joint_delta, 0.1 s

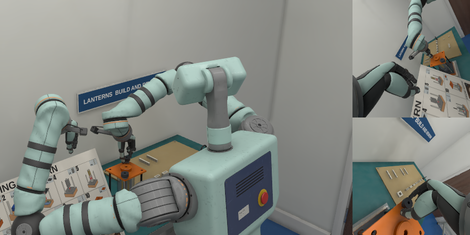R joints 124 34 -102 98 -123 124 -66, 476 -75 172, 1 0 -100, 24 -97 0, 18, tips 12 18 105, 12 61 106, 6 37 62. L joints 60 52 8 123 139 -132 59, 426 200 323, 10 -14 -99, -58 80 -17, 9, tips 13 -29 105, 18 -50 105, 4 -50 106. Torso joints 202. Base. Camera -573 1013 957, 57 -73 -39, -78 -63 5

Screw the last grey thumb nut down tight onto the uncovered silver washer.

R505564510627424379389499t500500500i500500500m500499500 L502501499499500500501499i500500499m500500500 B500500500
